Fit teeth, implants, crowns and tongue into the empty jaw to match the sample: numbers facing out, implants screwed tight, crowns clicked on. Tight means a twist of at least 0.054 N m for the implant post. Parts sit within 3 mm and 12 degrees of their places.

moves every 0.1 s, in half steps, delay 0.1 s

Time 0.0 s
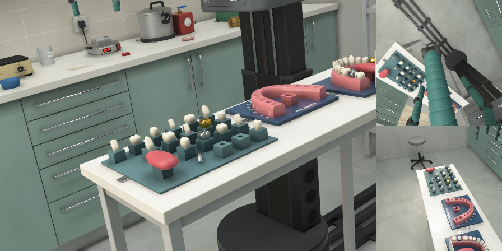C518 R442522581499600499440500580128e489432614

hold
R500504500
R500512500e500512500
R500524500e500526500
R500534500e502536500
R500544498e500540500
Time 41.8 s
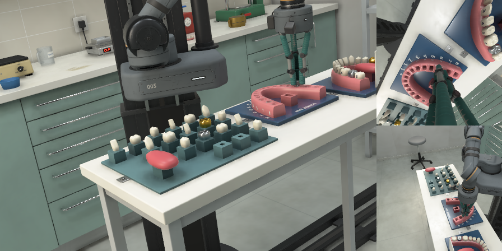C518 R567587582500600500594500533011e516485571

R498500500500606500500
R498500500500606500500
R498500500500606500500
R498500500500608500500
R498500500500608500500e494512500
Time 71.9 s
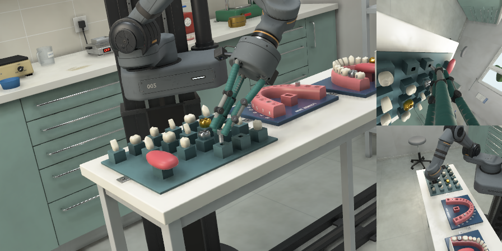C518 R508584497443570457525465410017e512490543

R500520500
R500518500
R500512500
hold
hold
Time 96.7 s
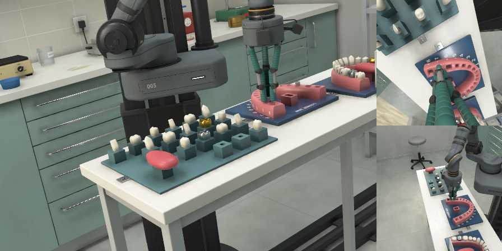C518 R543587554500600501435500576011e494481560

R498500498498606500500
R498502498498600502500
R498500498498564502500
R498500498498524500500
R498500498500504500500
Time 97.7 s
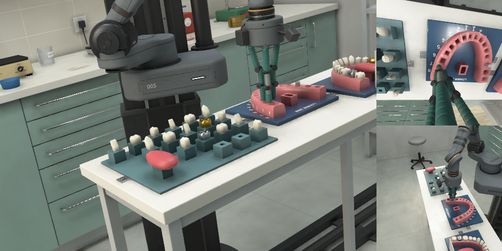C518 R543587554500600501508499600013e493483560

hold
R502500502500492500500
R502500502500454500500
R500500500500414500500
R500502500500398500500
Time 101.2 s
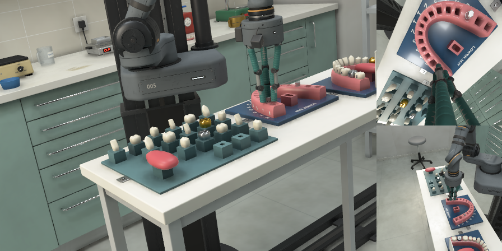C518 R543587554500600500590500543013e498476558

hold
hold
R498500498500500502497
hold
hold
hold
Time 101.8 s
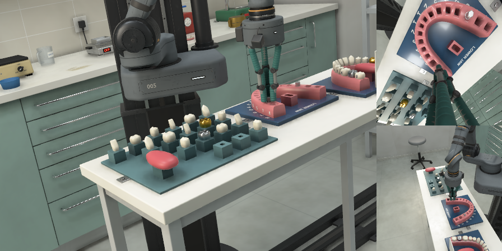C518 R543587554499600500590500543011e498476558

hold
R498500498500542500500
R498500498498586500500
R498500498498604500500
R498500498498606500500
R498500498498606500500e492508503
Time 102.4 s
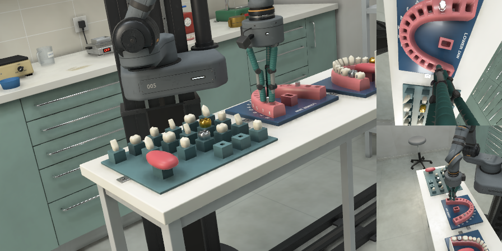C518 R543587554500600500599500484011e498476558

R498500498500604500500
R498500498500606500500
R498500498498606502500
R498500498498604502500
R498500498498604500500
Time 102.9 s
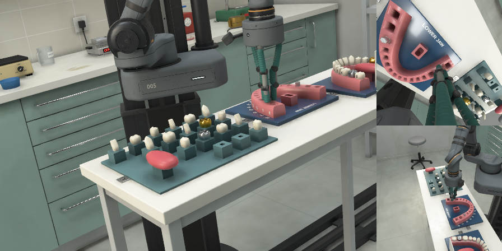C518 R543587554499600500542500409011e497477558

R498500498498604500500
R498500498498604500500
R498500498498604500500
R498500498498604500500
R498500498498604500500
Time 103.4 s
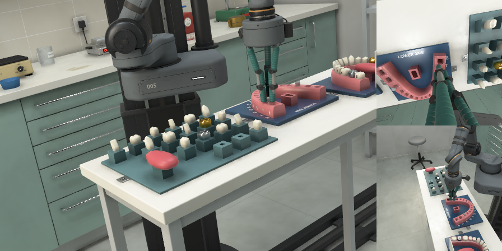C518 R543588554499600500457500410011e497478559

R498500498498604500500
R498500498498604500500e490512505
R498500498498604500500
R498500498498604500500
R498500498498606500500
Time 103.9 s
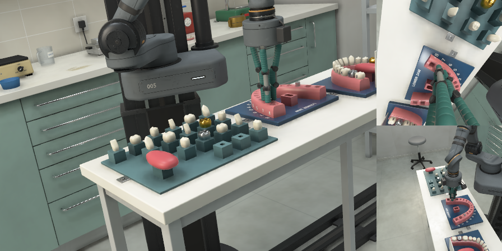C518 R543588554500600500401500485011e495480559

R498500498498604500500
R498500498498596500500
R498500498498560500500
R498500498498524500500
hold
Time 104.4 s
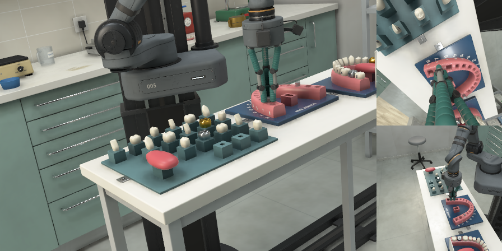C518 R543588554500600500423500564011e494481560

hold
R498500498500542500500
R498500498500580500500
R498500498498560502500
R498500498498524502500
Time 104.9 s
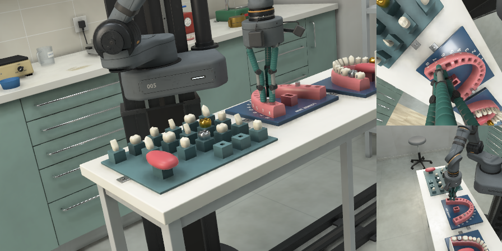C518 R543588554500600501452500588011e494482560

hold
hold
R498500498500544500500
R498500498500580500500
R498498498498560500500
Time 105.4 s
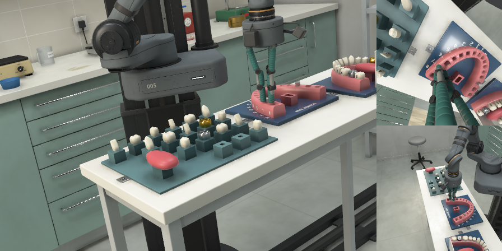C518 R543588554500600500468500595011e494482560

hold
hold
R498498498500500500500
hold
R498498498500500502508
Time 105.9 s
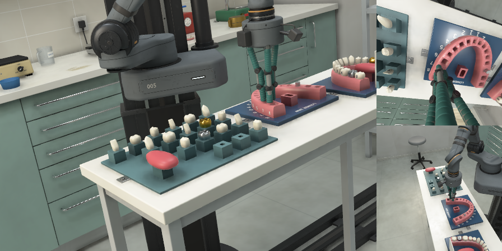C518 R543588554500600500494500600011e493482560

hold
hold
hold
hold
hold
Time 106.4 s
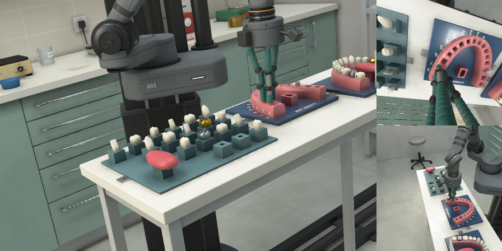C518 R543588554499600500494499600012e494482560

hold
hold
R502502502500494500500
R502502502500462500500
R500500500500426500500
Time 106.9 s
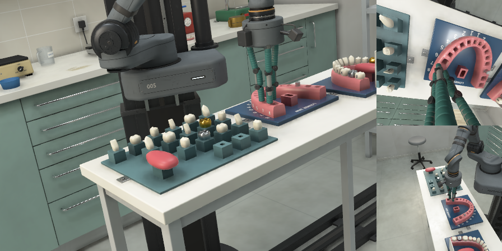C518 R543588554499600500489500599019e494482560

R500498498502410500500
R500500500502408500500
R500500500502408500500
R500500500500408500500
R500500500500408500500
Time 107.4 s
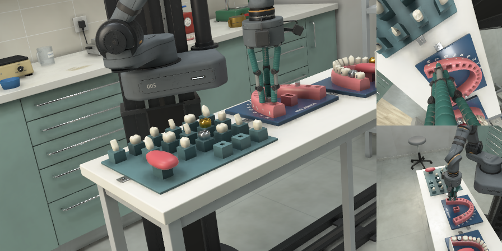C518 R543588554499600500418499558019e495481559

R500500500502408500500
R500500500502408500500
R500500500502408500500
R500500500502410500500
R500500500500416500500
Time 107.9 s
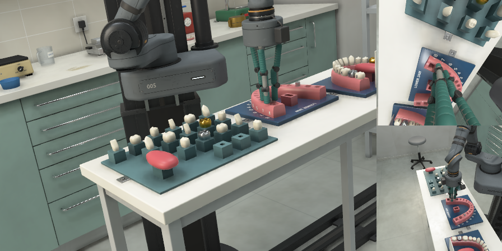C518 R543588554500600500406500467019e496479559

R500500500500446500500
hold
R500500500500498500500
R500500500500500500490
hold
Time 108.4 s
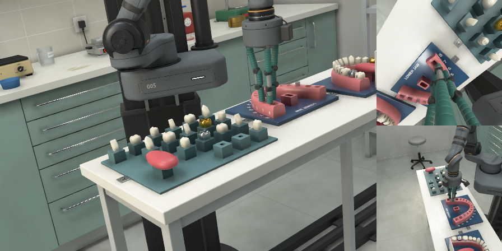C518 R543588554500600500417500445018e496478559

hold
hold
hold
R498500498500500500497
R498500498500508500500
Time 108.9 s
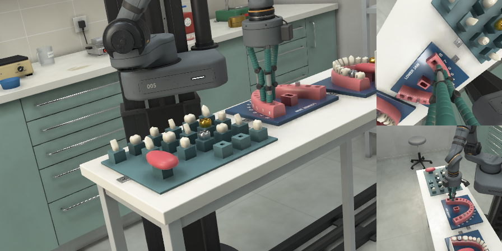C518 R543588554500600500416500445011e496478559

R498500498500544502500e496506500
R498500498498576502500
R498500498498560500500
hold
hold
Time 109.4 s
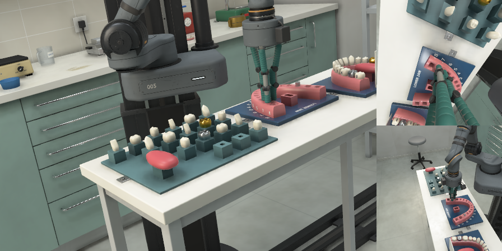C518 R543588554500600500402500481011e496479559

hold
R498500498500546500500
R498500498498582500500
R498500498498562500500
hold
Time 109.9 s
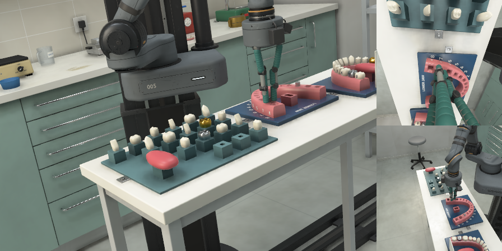C518 R543588554500600500402500517011e495480559

hold
hold
R498500498500546502500
R498500498500582502500
R498500498498562500500
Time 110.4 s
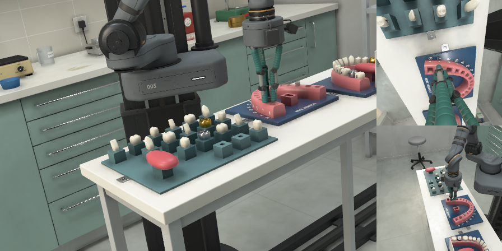C518 R543588554499600501410499543011e495480559

hold
hold
hold
R498498498500546500500
R498498498498582500500e496508504
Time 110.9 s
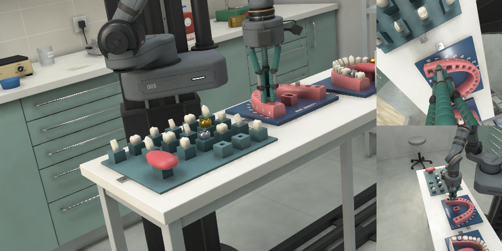C518 R543588554500600500421500562011e495480559

R498498498498560500500
R498498498500522500500
hold
hold
R498498498498546500500
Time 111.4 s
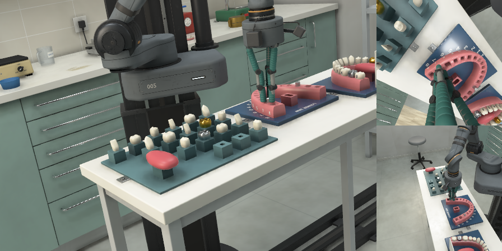C518 R543588554500600500448500585011e494481560

R498498498498584500500
R498498498500562502500
R498500498500524502500
hold
hold
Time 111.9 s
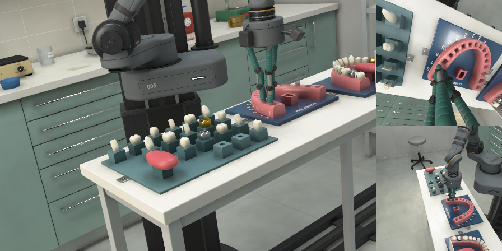C518 R543588554500600500485499599012e494482560

R498500498500500500510
R498500498500500500508
hold
hold
hold
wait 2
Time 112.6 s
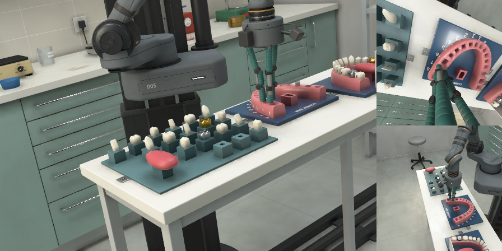C518 R543588554500600500485500599016e494482560

hold
hold
hold
R500478500
R500458500500498500500
R494456498500488500500
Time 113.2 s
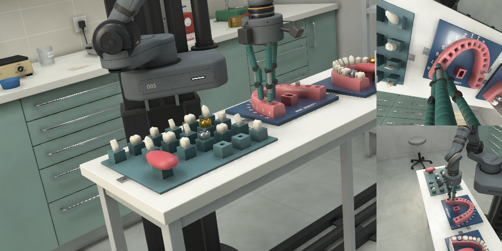C518 R543584554500600500485500599020e493481560

R484464495500476500500
R469476490500464500500
R457486487500456502500
R449492485500452502500
R449496483500452502500
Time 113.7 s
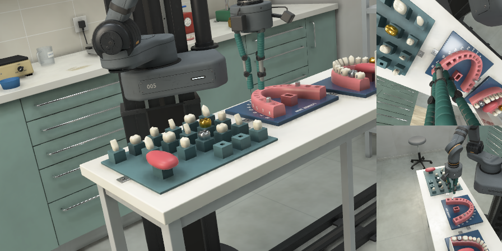C518 R535577552500600500456500590020e485476560

R449500485502452500500
R451500485502454500500
R451500485500454502500
R449500483500452502500
R449500485500450502500
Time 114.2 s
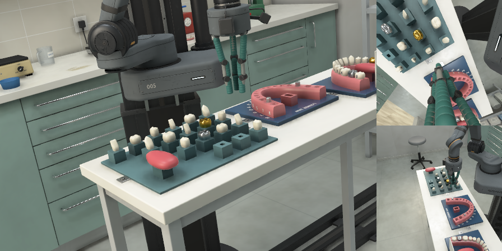C518 R521577547500600500421500561020e474472560

R449500485500452500500
R449500485500452500500
R451500483502452502500
R451500483502452502500
R451500485500454502503
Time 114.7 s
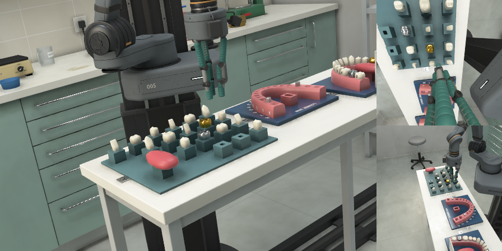C518 R507577543500600500402500520020e464470561

R449500485500454500500
R449500485500452500500
R449502485500452502500
R451502485500452502500
R451502485500452500500
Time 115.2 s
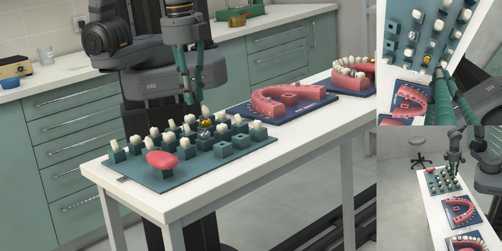C518 R493577539500600500403500475023e454468564

R451506485500454500500
R457510487500458502500
R467514490500464502500
R484516495500478502500
R494516498
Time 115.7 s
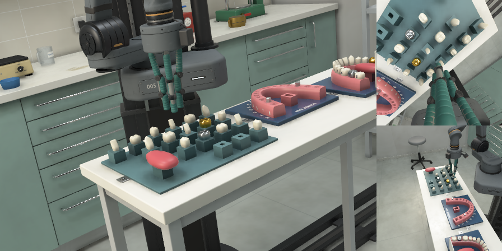C518 R482580535500600500420500440023e449468565

R500510500
R500506500500500500500
hold
hold
hold
R500520498e510510495
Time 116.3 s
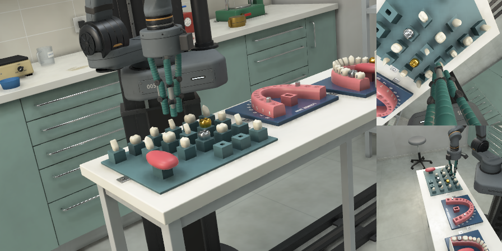C518 R482582535500600500421500439023e450468564

R500540498e521518487
R498540502
R500528500
R500514500
R500504500
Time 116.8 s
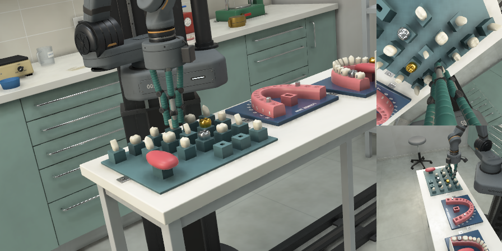C518 R482590535499600500421500439023e454471561

hold
hold
R500500500500500500494
hold
hold
